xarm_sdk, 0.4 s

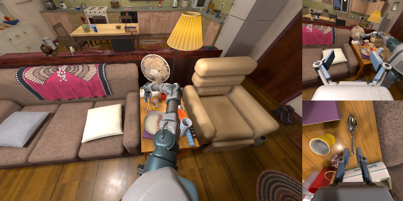R 300 -721 63, -1 1 -100, 100 3 -1, 20. L 476 193 531, 6 -100 -7, -98 -7 17, 96. Base. Head -72 50. Camera 64 -76 912, 19 -61 -77, -95 -31 0
right.set_servo_cartesian([300.3, -721.0, 63.3, -179.2, -0.3, 91.6])
right.set_gripper_position(180)
left.set_servo_cartesian([476.2, 193.4, 531.3, 112.9, -79.6, -19.2])
left.set_gripper_position(850)
base.move(0.0, 0.0, 0.0)
head.move(-72.1, 50.1)

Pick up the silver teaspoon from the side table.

right.set_servo_cartesian([298.4, -720.6, 27.5, -179.7, -0.2, 90.3])
left.set_servo_cartesian([476.0, 193.2, 531.4, 112.5, -79.7, -18.9])
base.move(0.0, 0.2, 0.0)
head.move(-72.0, 50.1)
